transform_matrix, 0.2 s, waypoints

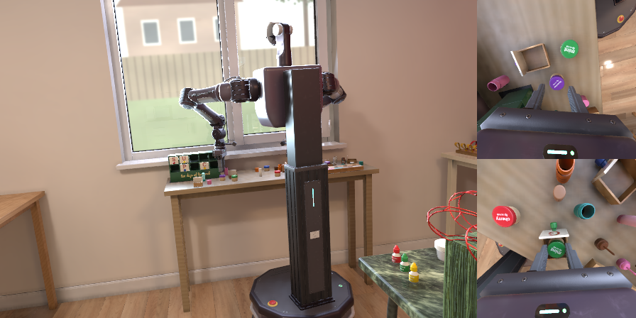R 359 -180 39, 0 0 -100, 50 -87 0, 34. L 471 243 71, 0 0 -100, -87 50 0, 46. Base. Camera -1496 730 481, 94 -28 -17, -30 -95 -7
right matrix: 0.867 0.499 0.000 0.359 0.499 -0.867 0.000 -0.180 0.000 0.000 -1.000 0.039; gripper: 0.034
left matrix: -0.496 -0.868 -0.005 0.471 -0.868 0.496 0.002 0.243 0.001 0.005 -1.000 0.071; gripper: 0.046
base: 0.000 0.000 0.000

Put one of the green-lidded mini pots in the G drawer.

right matrix: 0.866 0.500 0.004 0.358 0.500 -0.866 0.000 -0.180 0.004 0.002 -1.000 0.038; gripper: 0.046
left matrix: -0.497 -0.868 -0.004 0.470 -0.868 0.497 0.000 0.243 0.002 0.003 -1.000 0.072
